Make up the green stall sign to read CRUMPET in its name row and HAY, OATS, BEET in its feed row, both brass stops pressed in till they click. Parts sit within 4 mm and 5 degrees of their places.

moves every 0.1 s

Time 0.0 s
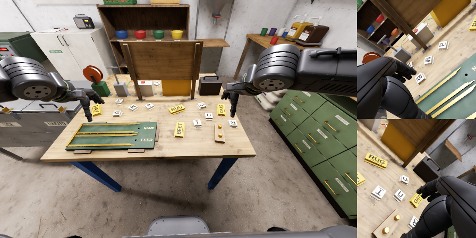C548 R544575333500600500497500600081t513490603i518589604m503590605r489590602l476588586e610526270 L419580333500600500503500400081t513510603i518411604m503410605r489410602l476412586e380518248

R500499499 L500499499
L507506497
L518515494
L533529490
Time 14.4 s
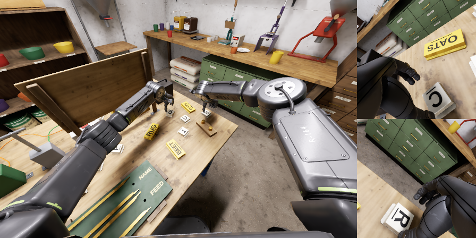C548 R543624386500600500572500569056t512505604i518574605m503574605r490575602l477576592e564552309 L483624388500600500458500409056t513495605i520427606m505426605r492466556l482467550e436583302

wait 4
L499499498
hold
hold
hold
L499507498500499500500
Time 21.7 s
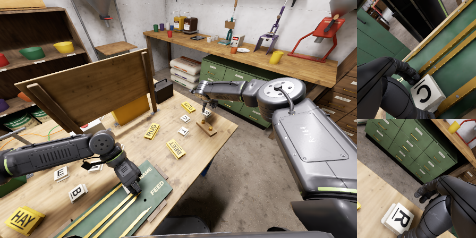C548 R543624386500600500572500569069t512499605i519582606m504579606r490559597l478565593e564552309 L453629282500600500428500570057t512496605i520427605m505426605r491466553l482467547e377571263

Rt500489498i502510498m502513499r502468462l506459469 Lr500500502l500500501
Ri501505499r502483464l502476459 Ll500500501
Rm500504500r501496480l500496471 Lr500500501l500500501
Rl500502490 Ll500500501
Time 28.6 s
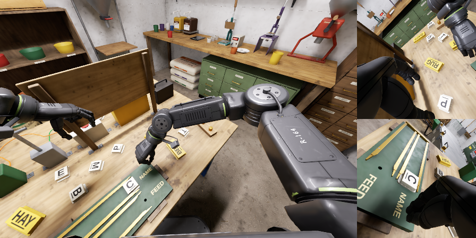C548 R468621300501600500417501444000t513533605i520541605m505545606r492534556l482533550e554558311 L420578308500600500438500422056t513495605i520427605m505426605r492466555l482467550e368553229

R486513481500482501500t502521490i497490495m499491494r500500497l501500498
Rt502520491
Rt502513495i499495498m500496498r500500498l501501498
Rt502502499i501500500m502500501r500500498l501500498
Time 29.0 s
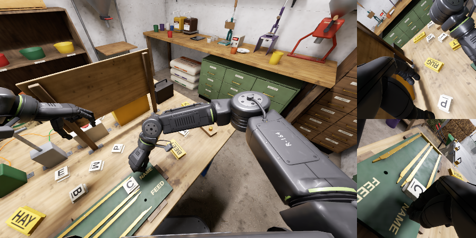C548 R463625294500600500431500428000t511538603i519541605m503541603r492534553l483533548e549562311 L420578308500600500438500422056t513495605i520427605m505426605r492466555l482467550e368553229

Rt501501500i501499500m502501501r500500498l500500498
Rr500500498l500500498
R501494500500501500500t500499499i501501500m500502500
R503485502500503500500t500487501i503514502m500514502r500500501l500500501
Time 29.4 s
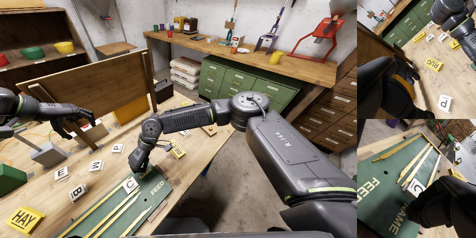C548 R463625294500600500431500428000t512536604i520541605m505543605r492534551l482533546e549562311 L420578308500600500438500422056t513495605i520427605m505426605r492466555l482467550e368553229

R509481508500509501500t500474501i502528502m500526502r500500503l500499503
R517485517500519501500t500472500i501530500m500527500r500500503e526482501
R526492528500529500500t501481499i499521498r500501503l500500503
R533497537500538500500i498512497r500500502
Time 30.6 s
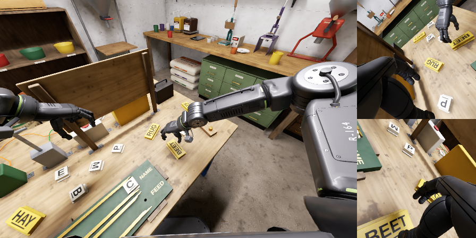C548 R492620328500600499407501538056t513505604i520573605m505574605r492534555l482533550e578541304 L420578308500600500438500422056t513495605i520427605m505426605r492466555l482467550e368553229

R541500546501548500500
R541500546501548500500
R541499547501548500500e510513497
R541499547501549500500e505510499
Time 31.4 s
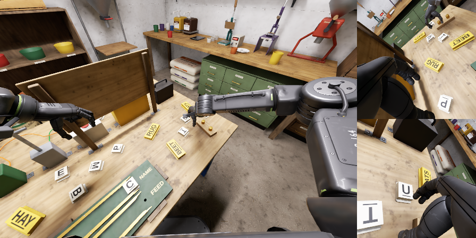C548 R518620358499600500489500599056t513505604i520573605m505574605r492534555l482533550e584548302 L420578308500600500438500422056t513495605i520427605m505426605r492466555l482467550e368553229

R540500545500548499500e478505510
R540500545500548499500e472505512
R540501545500548499500e467508513
R539504544500547499500e461513514
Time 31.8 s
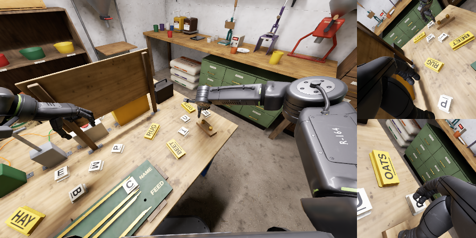C548 R531620373499600499541501591056t513505604i520573605m505574605r492534555l482533550e577549306 L420578308500600501438500422056t513495605i520427605m505426605r492466555l482467550e368553229

R535509539501542499500
R528514530501534499500
R519515519500523499500
R510511509500513500500
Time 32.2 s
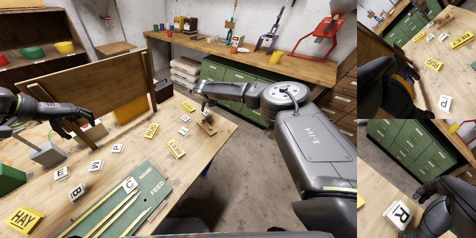C548 R541623385500600500574500567056t513505604i520573605m505574605r492534555l482533550e566555309 L420578308500600500438500422056t513495605i520427605m505426605r492466555l482467550e368553228

hold
R502501499
R501500498
hold
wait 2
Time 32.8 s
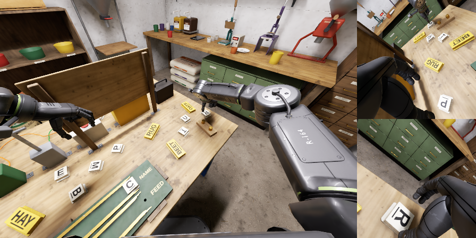C548 R542624386500600500577500564056t513505604i520573605m505574605r492534555l482533550e564557309 L420578308500600500438500422056t513495605i520427605m505426605r492466555l482467550e368553228

R501508499500503499500
R502515500500507499500
R502519500500507499500
R501518500500505500500t500504500i500497500m500497500
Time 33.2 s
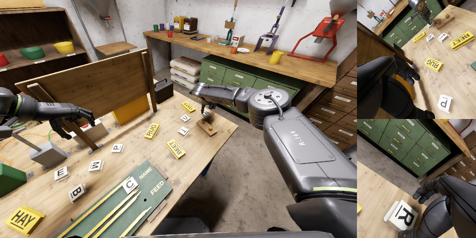C548 R542629386501600500581500559056t513505604i520573605m505574605r492534555l482533550e561560310 L420578308500600500438500422056t513495605i520427605m505426605r492466555l482467550e368553228

R501517499t500506500i500495500m500495500
R501514499t500506500i500495500m500495500
R501510499t500505500i500495500m500495500
R501505499t500504500i500495500m500495500
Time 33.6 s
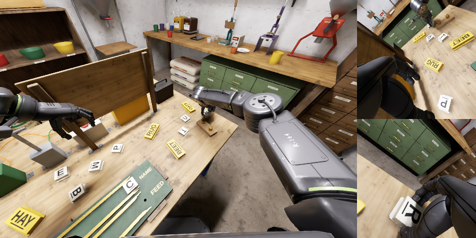C548 R542633386500600500581500558043t513512604i520567605m505568605r492534555l482533550e559563310 L420578308500600500438500422056t513495605i520427605m505426605r492466555l482467550e368553228

Rt500504500i500495500m500495500
Rt500499500i500499500m500499500
Rt501511499i500496500m500496499r500500499l500500499
Rt502523495i499490498m500491497r500500498l500500498
Rt502531491i499486497m500486495r500500497l501500498
R501497499t502529492m500486496l501500498
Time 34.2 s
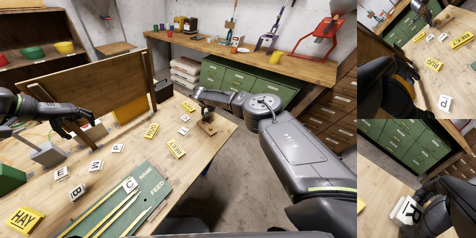C548 R542634386500600500581500558039t513514604i520565605m505565605r492534554l482533549e559564310 L420578308500600500438500422056t513495605i520427605m505426605r492466555l482467550e368553228

R501485499t502530492i499484497m499485496r500500498l501500498
R500471498500499500500t502530491m499485496r500500498l500500498e505480501
R496460493500494500500t503530491r500500498l500500498e513466499 Le500499500
R490459486500487500500e520459496
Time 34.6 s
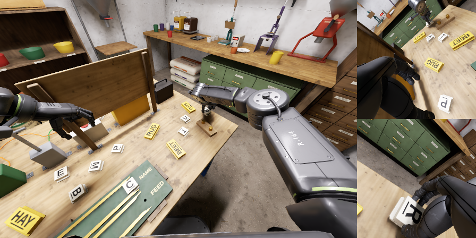C548 R542627386501600500581500559038t512514604i520565605m505565605r492534551l482533546e561559310 L420578308500600500438500422056t513495605i520427605m505426605r492466555l482467550e368553228

R481470475500476500500r500500498l500500498e527462494
R474483465500466500500
R468494458499459500500
R465498454499455500500r499501499l500501499
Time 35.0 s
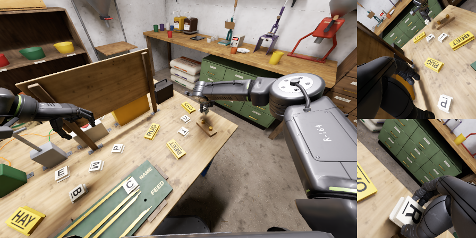C548 R534620377501600501558499582038t513514604i520565605m505565605r492533549l482533544e571548307 L420578308500600500438500422056t513495605i520427605m505426605r492466555l482467550e368553228

R463499453499454500500
R462499453499453501500
R461500453499453501500
R462500453499452501500r500501499l500501499
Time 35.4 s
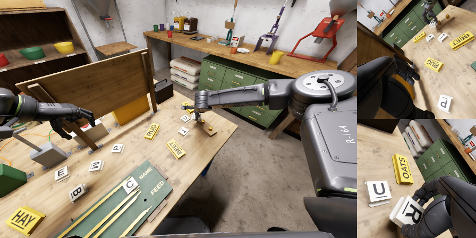C548 R522620362501600500510500599038t513514604i520565605m505565605r491534548l482534544e580545304 L420578308500600500438500422056t513495605i520427605m505426605r492466555l482467550e368553228

R462500453499452501500
R463500454499452501500e508494495
R462500454499453501500e501493498
R462500454500453501500e495490500
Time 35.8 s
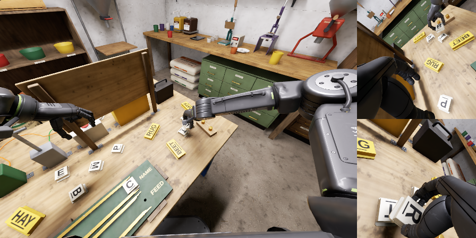C548 R509620348501600500459501591038t513514604i520565605m505565605r491535547l482535543e583543302 L420578308500600500438500422056t513495605i520427605m505426605r492466555l482467550e368553229

R462499453500453501500e490489502
R462499453500452500500
R462499453499452500500e478487506
R462500454499453501500e479495507
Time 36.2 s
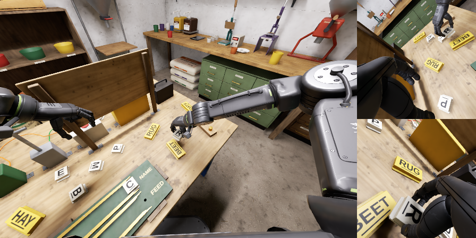C548 R497620333502600500418501558038t513514604i520565605m505565605r491535547l482535543e579539303 L420578308500600500438500422056t513495605i520427605m505426605r492466555l482467550e368553229

R462499454499453501500e477503509
R462499454499453501500 Le499503503
R462499454500453501500
R461500454499453502500
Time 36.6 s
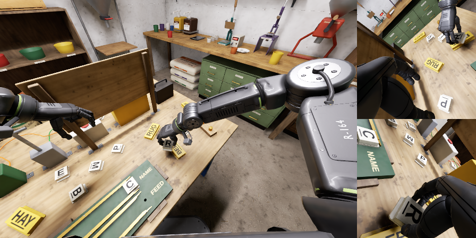C548 R487620321502600500401502516038t513514604i520565605m505565605r491535547l482535543e572540306 L420578308500600500438500422056t513495605i520427605m505426605r492466555l482467550e368554229

R461500453499452502500
R461500453499452502500
R463502454499453501500e457536510
R465506456499456501500e451530507
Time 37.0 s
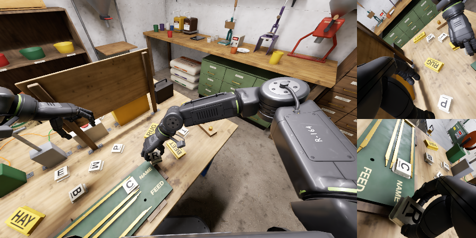C548 R472620304501600500409501458038t513514604i520565605m505565605r491535547l482535543e562553310 L420578308500600500438500422056t513495605i520427605m505426605r492466555l482467550e368554229

R471512463499464501500
R478516472500473501500
R488512483500484501500
R495507492500492501500
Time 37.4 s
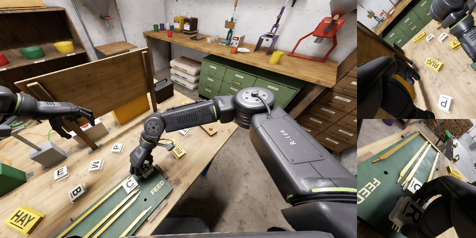C548 R464624294501600500429500429038t513514604i520565605m505565605r491535547l482535543e550560311 L420577308500600500438500422056t513495605i520427605m505426605r492466555l482467550e368554229

hold
hold
hold
R500506497501501500500
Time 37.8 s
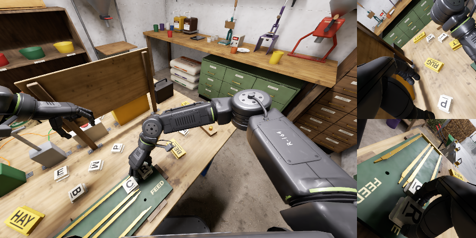C548 R463624294500600500431500428038t513514604i520565605m505565605r491535547l482535543e549561311 L420577308500600500438500422056t513495605i520427605m505426605r492466555l482467550e368554229

R499511495501502500500
R495513491
R490511486500502500500
R485507482
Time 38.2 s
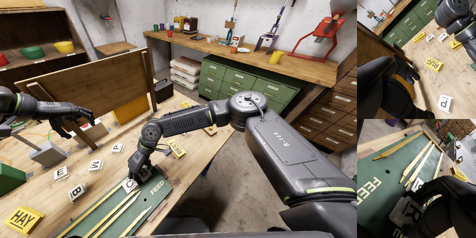C548 R462628292500600500430500429038t513514604i520565605m505565605r491535547l482535543e547562310 L420577308500600500438500422056t513495605i520427605m505426605r492466555l482467550e368554229

R482503478
R479502476
R478502475
R479502476t504531490i498484496m500486496r500501499e476509495
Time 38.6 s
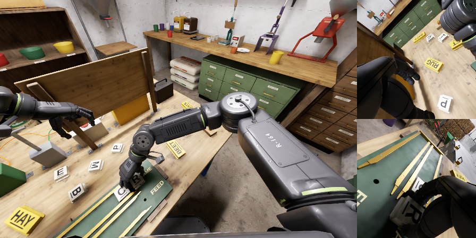C548 R455628285500600500429500429038t513514604i520565605m505565605r491535547l482535543e540563310 L420577308500600500438500422056t513495605i520427605m505426605r492466555l482467550e368554229

R481502478t503524494i498488498m500489498e482513495
R486502484t501508499i499496500m500496500r500500501e486517495
R492502490t499500500i501500500m500501500r500499501e494513497
Rt499499500i501501500m500502500e497509498
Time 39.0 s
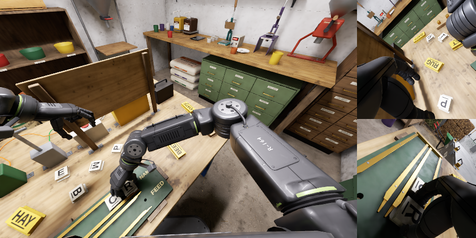C548 R450629280500600500429500429041t514512605i520565605m505565605r492535548l482535543e535568309 L420578308500600500438500422056t513495605i520427605m505426605r492466555l482467550e368554229

Rt499499500i500502500m500503500
Rt500499500i500503500m500503500
Rt500494500i500506500m500507500r500500501l500500501
Rt500491499i500507500m500511500r500500503
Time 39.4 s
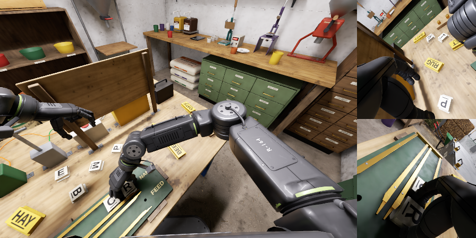C548 R449630279500600500429500429047t513509605i520569605m505568605r492535548l482535543e535569308 L420578308500600500438500422056t513495605i520427605m505426605r492466555l482467550e368554229

Rt500495500i500505500m500512501r500499503l500498504
Rm500509500r500499505l501497504
Rt500501500m500505500l501499504
Rm500502500r500500504l501500503
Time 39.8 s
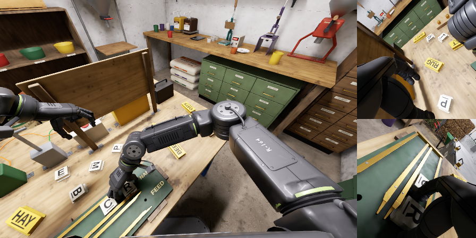C548 R450630279500600500429500429060t513504604i520574605m505580605r492534553l482533547e535569308 L420578308500600500438500422056t513495605i520427605m505426605r492466555l482467550e368554229

Rm500498500r500500502l500500502
Rm500496500
R502492499m500495500l500500501e501502500 L507502503
R502479499m500495500e506502501 L517507511499501500500
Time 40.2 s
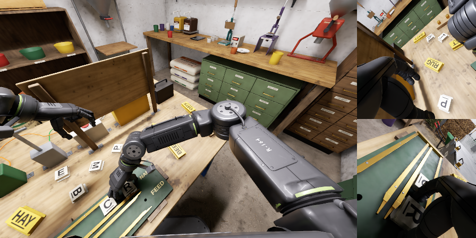C548 R450630279500600500429500429058t513505604i520574605m505577605r492534555l482533550e535569308 L420578308500600500438500422056t513495605i520427605m505426605r492466555l482467550e368554229

R510470500e516505502 L531514522
R523469503501502500500e527501504 L545521533499502500500
R542476506501503500500 L555526540500502500500
R560484509500505500500 L561528543501503500500e517511574
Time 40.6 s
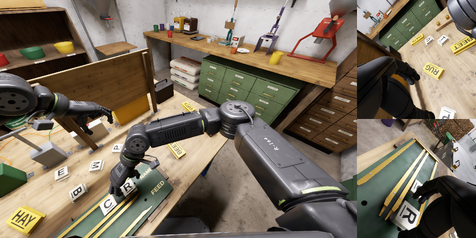C548 R454621280500600501429501430056t513505604i520574605m505574605r492534555l482533550e543569310 L430583316500600499437499423056t513495605i520427605m505426605r492466555l482467550e370556246

R574489511500506500500 L564529544501503500500e524510575
R582492511500507500500 L565529545501503500500e530511573
R585493511500507500500 L565530545501503500500e536514570
R585493511499506499500 L564530546
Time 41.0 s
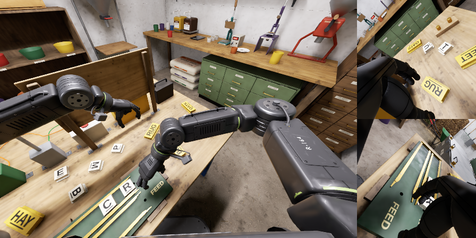C548 R480617284499600501423501436056t513505604i520574605m505574605r492534555l482533550e569566308 L452593332500600499434499425056t513495605i520427605m505426605r492466555l482467550e378559269

R585493512499506499500e587491464 L564530545501502500500
R585493512499506499500e583490455 L564530546501503500500
R585493512500507499500e579490446 L564531545
R583493511500507499500e571492440 L564531546502503500500
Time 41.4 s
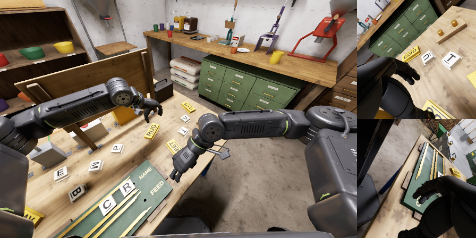C548 R506615288500600501419500442056t513505604i520574605m505574605r492534555l482533550e597564294 L472603347500600498432498427056t513495605i520427605m505426605r492466555l482467550e394564288

R574494509500506499500e558492442 L563531546502502500500
R560495507499504499500e543493451 L563530546502503500500
R541497505499503500500 L562530545
R523498503 L559532544501503500500
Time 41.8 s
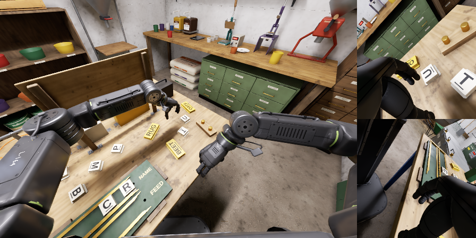C548 R527613291500600501415500447056t513505604i520574605m505574605r492534555l482533550e613562277 L492614362499600498429498429056t513495605i520427605m505426605r492466555l482467550e416569301

L551531538
L540528530
R499499499500500499500 L525521519
L513512509
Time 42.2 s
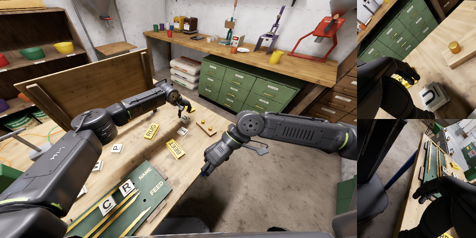C548 R530613291500600501415500447056t513505604i520574605m505574605r492534555l482533550e614562274 L507623373499600498428498431056t513495605i520427605m505426605r492466555l482467550e437574305

L504505503
hold
hold
hold
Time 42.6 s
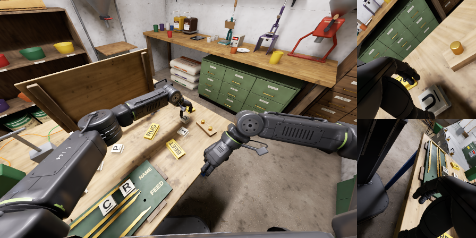C548 R530613291500600501415500447056t513505604i520574605m505574605r492534555l482533550e614561275 L508625374499600499428499430056t513495605i520427605m505426605r492466555l482467550e439574305

hold
hold
L498499499
R498500499 L497498499
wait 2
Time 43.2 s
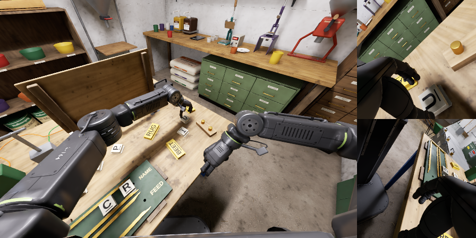C548 R530613291500600500415500447056t513505604i520574605m505574605r492534555l482533550e614562275 L508625374499600499428499430056t513495605i520427605m505426605r492466555l482467550e439574305

hold
L499507499501502499500
L498515500
L498519500501502499500
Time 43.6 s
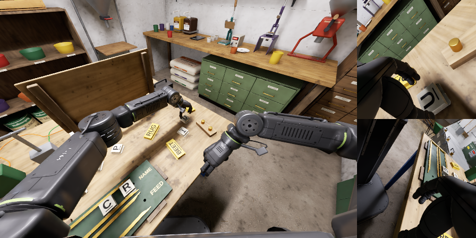C548 R529613291500600501415500447056t513505604i520574605m505574605r492534555l482533550e614562275 L508627374500600500427500432056t513495605i520427605m505426605r492466555l482467550e439575305

L498518499t500498500i500502500m500503500
L499516499t500496500i500505500m500505500
L500514498t500496500m500505500
L500509499t500496500i500505500m500505500
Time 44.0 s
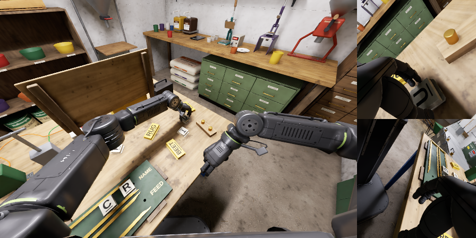C548 R529613291500600501415500447056t513505604i520574605m505574605r492534555l482533550e614562275 L508633374501600500427500432048t513491605i520431605m505431605r492466555l482467550e440579304

L499505499t500496500i500505500m500505500
Lt500496500i500505500m500505500
Lt500496500i500505500m500505500
Li500502500m500502500
Lt501484497i500506499m500506498r500500498l500500499
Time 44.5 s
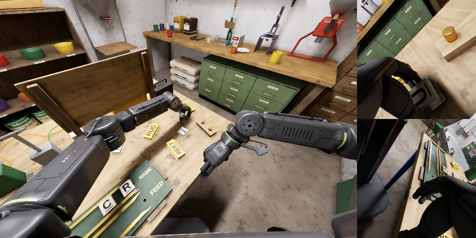C548 R529613291500600500415500447056t513505604i520574605m505574605r492534555l482533550e614562275 L508634374500600500427500432039t513488604i520436605m505436605r492466554l482467549e441579304

Lt502472493i499512497m500511496l500500498
L499497498t502470492i499514497m500513496r500500497
L499484498500501500500t502470491i498517496m499516495l501500498
L498469496r500500498l501500498
L492458489500506500500r500500498
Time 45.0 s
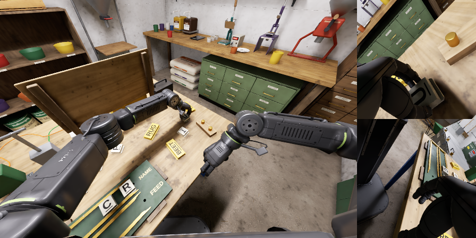C548 R529613291500600500415500447056t513505604i520574605m505574605r492534555l482533550e614562275 L508629374500600500426500433038t513487604i519436605m505436605r492466552l483467547e439578304

L483457478500511500500r500500498l500500498e465482500
L470467461500521500500e448489493
L459479446500529500500r500500498l500500498e436496485
L451488435499535500500
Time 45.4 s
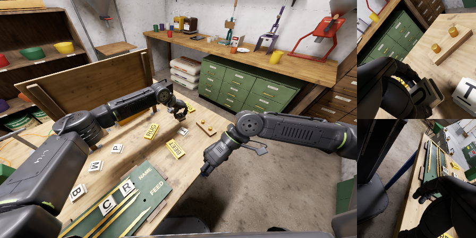C548 R529613291500600500415500447056t513505604i520574605m505574605r492534555l482533550e614562275 L498618362500600501413501451038t513487604i519436605m505436605r492467549l482467544e424573303

L447493430499537500500
L447493429499538500500
L447494429499539500500r500499499l500499499
L447493429499539500500
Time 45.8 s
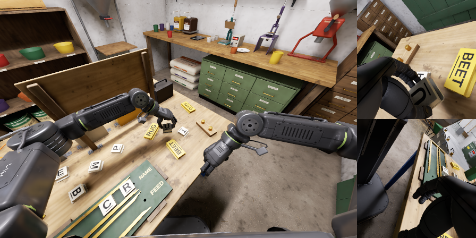C548 R530613291500600500415500447056t513505604i520574605m505574605r492534555l482533550e614562275 L482616340500600501400500491038t513487604i519436605m505436605r492466548l482466544e404575293

L447494429499539501500e455495465
L448493430499538501500e458491464
L450494433498537501500r500499499l500499499e462479467
L458495443498531500500e470478472
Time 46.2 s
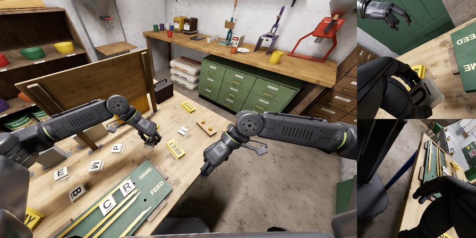C548 R530613291500600500415500447056t513505604i520574605m505574605r492534555l482533550e614562275 L465614318500600502405499532038t513487604i519436605m505436605r492465547l482465543e389573282

L467496455498524500500e477477478
L480497472498515500500
Lr499499500
hold
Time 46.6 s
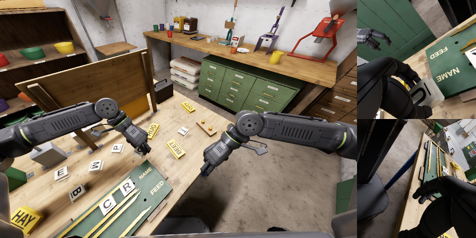C548 R530613291500600500415500447056t513505604i520574605m505574605r492534555l482533550e614562275 L459613310500600501412500547038t513487604i519436605m505436605r491465547l482465542e383567276

L499500498
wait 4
L501500499
hold
hold
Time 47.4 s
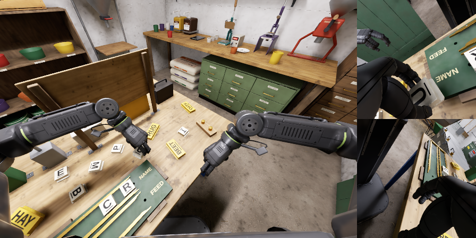C548 R530613291500600500415500447056t513505604i520574605m505574605r492534555l482533550e614562275 L459614309500600500412500548038t513487604i519436605m505436605r491464547l482465542e383567276

hold
hold
B500500506
B500499517
B500499530
